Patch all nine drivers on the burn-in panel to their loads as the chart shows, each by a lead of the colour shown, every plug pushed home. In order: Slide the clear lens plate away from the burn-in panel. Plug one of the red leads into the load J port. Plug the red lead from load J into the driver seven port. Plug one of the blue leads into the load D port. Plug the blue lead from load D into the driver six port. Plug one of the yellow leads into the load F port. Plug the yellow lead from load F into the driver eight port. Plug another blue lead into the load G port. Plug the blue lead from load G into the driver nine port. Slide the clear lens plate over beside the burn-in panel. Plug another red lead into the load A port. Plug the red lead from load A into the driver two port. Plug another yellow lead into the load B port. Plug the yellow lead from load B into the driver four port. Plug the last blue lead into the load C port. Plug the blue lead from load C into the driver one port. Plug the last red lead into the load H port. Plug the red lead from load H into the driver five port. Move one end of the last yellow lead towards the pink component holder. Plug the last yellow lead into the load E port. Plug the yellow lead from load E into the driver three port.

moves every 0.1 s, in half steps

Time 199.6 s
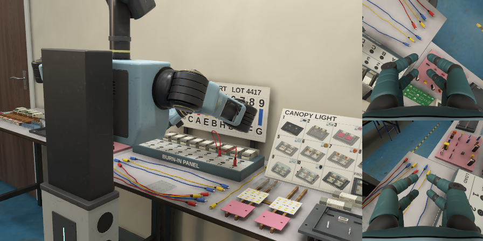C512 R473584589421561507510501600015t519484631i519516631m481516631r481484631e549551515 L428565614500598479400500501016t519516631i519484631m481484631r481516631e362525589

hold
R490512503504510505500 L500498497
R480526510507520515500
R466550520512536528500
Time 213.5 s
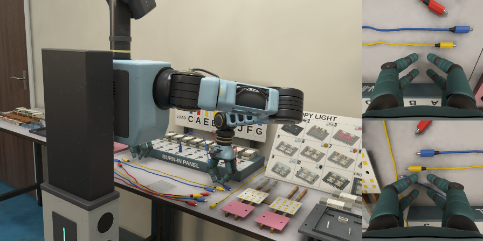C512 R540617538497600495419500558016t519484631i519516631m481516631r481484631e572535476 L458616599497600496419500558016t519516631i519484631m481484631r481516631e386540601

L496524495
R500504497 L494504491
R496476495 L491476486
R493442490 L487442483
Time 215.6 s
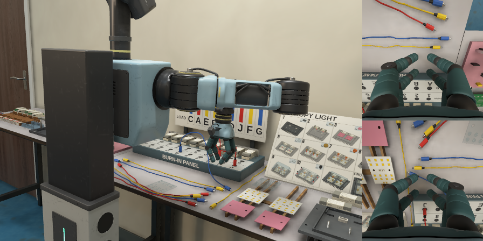C512 R537595535497600495419500558016t519484631i519516631m481516631r481484631e573528470 L454594595497600496419500558016t519516631i519484631m481484631r481516631e380533600

R506492492499504502500 L517496487494494501500t500502500i500498500m500498500r500502500
R515482486499510502500 L537492473486486502500
R533468475498518503500 L572488451475474504500i500498500m500498500r500502500
R547456465496526505500 L603484434464464506500
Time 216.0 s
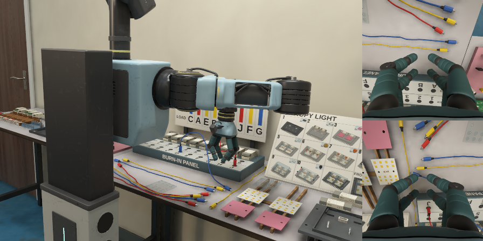C512 R539593533496600494421500562016t519484631i519516631m481516631r481484631e573528467 L459594591496599490415503553019t519518631i519482631m481482631r481518631e385534602

R558448458495530506500 L624480422456456505500
R561444453495534506500 L634480414453452508500e625522519
R561442453495534506500 L638478412451450506500
R563440454495534506500 L638478412451450506500
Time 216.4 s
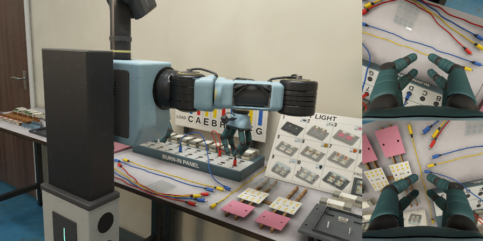C512 R550583526491599494435499576016t519484631i519516631m481516631r481484631e572526456 L482590577498592462404509526020t519518631i519482631m481482631r481518631e404537606

R563440454494534508500 L638480412449450505500
R563440454494534508500 L639480413449448505500
R563442454493534507500 L638482415449448505500e595538475
R563442454494534505500 L636482416449448505500e588536470
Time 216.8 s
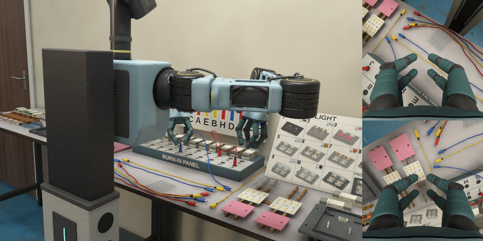C512 R560574518485599493450498587016t519484631i519516631m481516631r481484631e569524446 L504587562508579439400507496020t519518631i519482631m481482631r481518631e422543603

R561444457494534505500 L630486419450448504500e576540466
R555448461494530505500 L624496422451446499500e560548465
R541460471495524504500 L605516430453444493500
R527474480 L586536439455442484500
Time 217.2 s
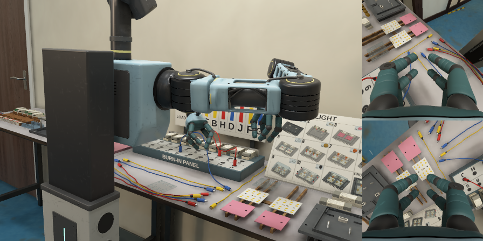C512 R569566512481598493465499594016t519484631i519516631m481516631r481484631e567524442 L524587550527561425405501467020t519518631i519482631m481482631r481518631e433549598

R511486488497508500500 L566556449456440478500
R502492497 L556570454457438474500
R498496499 L549578456460438473500
L545580459464442474500
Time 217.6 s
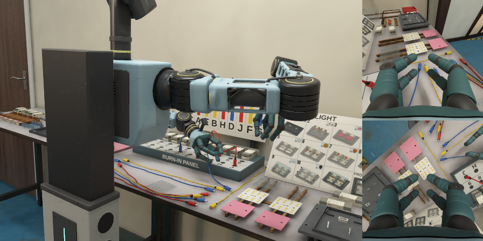C512 R570565512480598493467500594016t519484631i519516631m481516631r481484631e567524441 L535597542557538427421501439020t519518631i519482631m481482631r481518631e429565591

L537584463472454477500
L530584470479466482500
L521572478487480488500
L513556485
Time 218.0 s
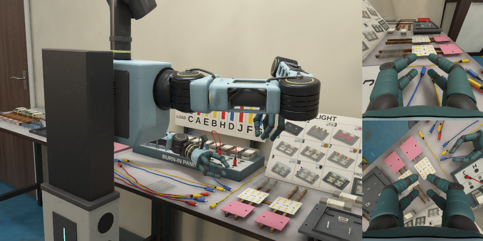C512 R570565512480598493467500594016t519484631i519516631m481516631r481484631e567524441 L541609537571524434432499426020t519518631i519482631m481482631r481518631e426578579

L506534492498496496500
hold
hold
hold
hold
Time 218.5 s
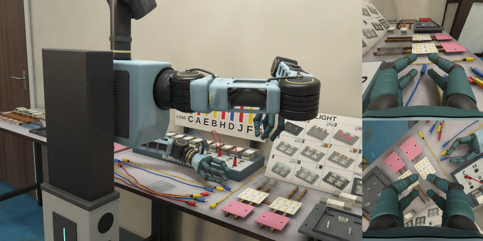C512 R570565512480598493467500594016t519484631i519516631m481516631r481484631e567524441 L541612537572523435433500426020t519518631i519482631m481482631r481518631e427581575

hold
hold
R496498499
L496498499
hold
hold
R497498500 L497500500
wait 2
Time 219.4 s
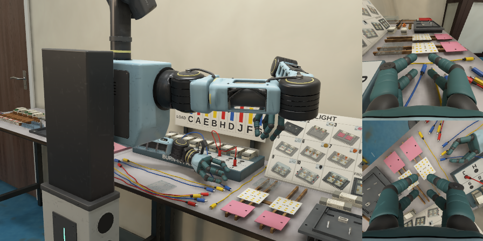C512 R570565512480598493467500594016t519484631i519516631m481516631r481484631e567524441 L541612537572523435433500426020t519518631i519482631m481482631r481518631e427581575

L506506499498502499500
L511512498498504499500
L512524497
L508530496
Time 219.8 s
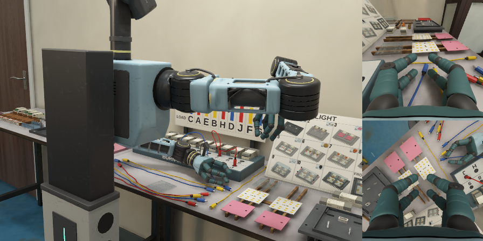C512 R570565512480598493467500594016t519484631i519516631m481516631r481484631e567524441 L543614537571522434432500427020t519518631i519482631m481482631r481518631e429581574

L502530497500502500500
R496498499 L500524500t500494500i500506500m500505500r500495500e514500491
L498514499
Lt500494500i500506500m500505500r500495500
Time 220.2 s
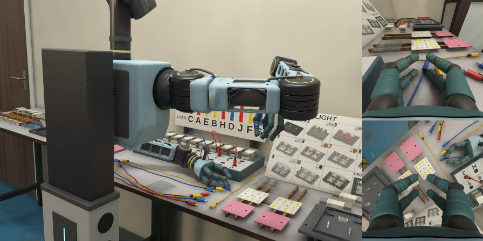C512 R570565512480598493467500594016t519484631i519516631m481516631r481484631e567524441 L543617537571522433431500427012t519514631i519485631m481483631r481517632e431582571

Lt500494500i500506500m500506500r500494500
Lt500494500i500506500r500493500
Lt500494500i500506500m500507499r500493499
Lt500494500i500506500m500508499r500492499
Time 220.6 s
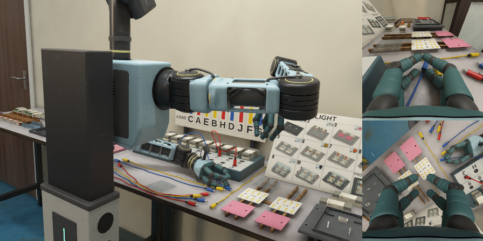C512 R570565512480598493467500594016t519484631i519516631m481516631r481484631e567524441 L543617537571522433431500427000t519507631i519492631m481485632r481514633e431582571

Lt500494500i500506500m500508499r500491499
L497506500t500494499i500507499m500508498
L498498499m500509499r500491499
L500486497i500508498m500509498r500491498
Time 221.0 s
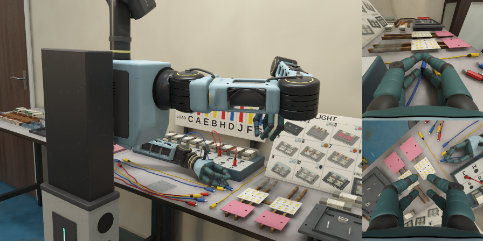C512 R570565512480598493467500594016t519484631i519516631m481516631r481484631e567524441 L543617536571522433431500427000t519505633i519492633m481489633r481509633e431582572

L500476497i500507497m500505498r500494497
L501468496t500489495i500517492m500514493r500485492
L498474496t500480489i500529483m500526485r500473484
Lt500473482i500538471m500536475r500463473
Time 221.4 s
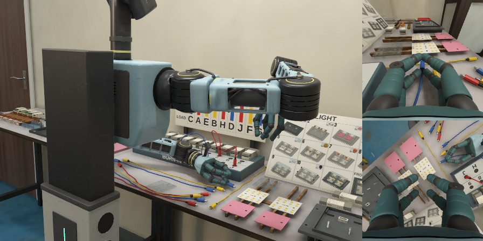C512 R570565512480598493467500594016t519484631i519516631m481516631r481484631e567524441 L544613536571522433431499427000t519503632i519493633m481491632r481508632e431581574

Lt500473481i500540469m500537473r500462471
Lt500473482
Lt500474483
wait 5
L496496502501502498500
L495482514506508502500
